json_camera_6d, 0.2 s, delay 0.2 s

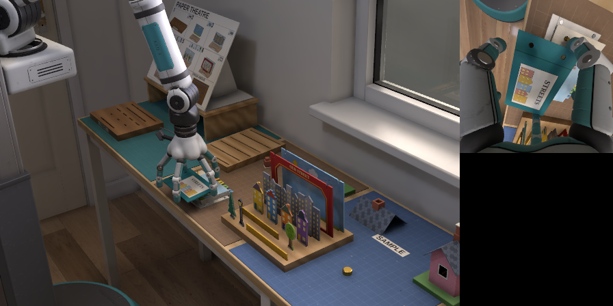R -109 81 1808, 5 89 45, 100 -2 -7, 150, tips 0 -83 146, 80 -26 146, 48 67 147, -50 68 146, -79 -25 147. Base. Camera 929, -5 -89 -45
{"arm": {"position": [-0.109, 0.081, 1.808], "rotation": [0.058, -0.452, 0.890, 0.997, -0.018, -0.074], "gripper": 0.150, "thumb": [0.000, -0.083, 0.146], "index": [0.080, -0.026, 0.146], "middle": [0.048, 0.067, 0.147], "ring": [-0.050, 0.068, 0.146], "little": [-0.079, -0.025, 0.147]}, "base": [0.000, 0.000, 0.000]}

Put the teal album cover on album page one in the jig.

{"arm": {"position": [-0.082, 0.065, 1.845], "rotation": [0.060, -0.391, 0.918, 0.997, 0.059, -0.040], "gripper": 0.136, "thumb": [0.000, -0.083, 0.146], "index": [0.055, -0.012, 0.150], "middle": [0.048, 0.067, 0.147], "ring": [-0.029, 0.049, 0.150], "little": [-0.079, -0.026, 0.146]}, "base": [0.000, 0.000, 0.000]}
